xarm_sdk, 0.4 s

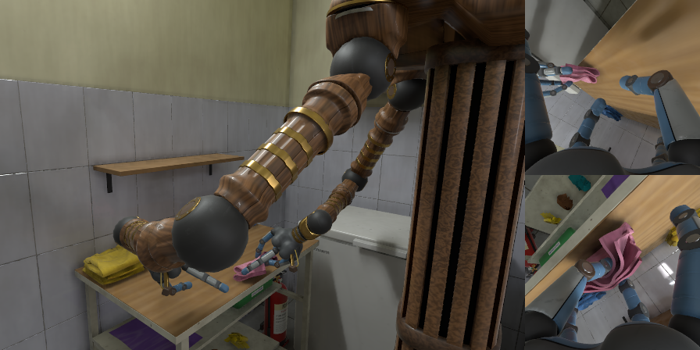R 482 8 83, 75 8 -65, 65 7 76, 6, tips 0 -10 181, 116 0 177, -1 16 181, -115 0 177. L 554 285 110, 0 -71 -71, 0 71 -71, 40, tips 0 29 179, 145 0 159, 0 -30 179, -146 0 158. Base. Camera -132 897 592, 56 -81 -17, -82 -58 3
right.set_servo_cartesian([482.3, 8.2, 83.3, 130.8, -0.1, 95.9])
right.set_gripper_position(27)
right.move_thumb(0.0, -10.3, 181.1)
right.move_index(116.0, 0.1, 176.7)
right.move_middle(-0.6, 15.6, 181.3)
right.move_ring(-115.3, -0.2, 177.0)
left.set_servo_cartesian([553.6, 285.3, 109.8, -134.9, 0.2, -179.9])
left.set_gripper_position(175)
left.move_thumb(0.0, 29.5, 178.9)
left.move_index(144.6, -0.1, 158.9)
left.move_middle(-0.1, -30.2, 179.2)
left.move_ring(-145.8, 0.2, 157.5)
base.move(0.0, 0.0, 0.0)

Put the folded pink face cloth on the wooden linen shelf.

right.set_servo_cartesian([500.2, 9.0, 106.5, 135.8, 0.2, 95.9])
right.set_gripper_position(0)
right.move_thumb(0.0, 3.2, 173.8)
right.move_index(115.6, 0.1, 176.9)
right.move_middle(-0.4, -3.2, 171.3)
right.move_ring(-115.4, -0.2, 176.6)
left.set_servo_cartesian([553.6, 285.3, 109.9, -134.9, 0.2, -179.9])
left.set_gripper_position(174)
left.move_index(145.9, -0.1, 157.9)
left.move_middle(-0.1, -30.8, 178.4)
